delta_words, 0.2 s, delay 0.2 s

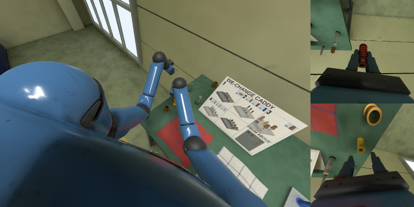R 156 661 479, 12 94 32, -94 0 35, 51. L 121 569 648, 44 78 44, -58 -13 81, 24. Base. Camera 760, 0 84 54, 100 0 0

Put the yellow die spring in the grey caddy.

R down 11 near 1 L right 1 near 1 tipaway 0 close 24 B500500500
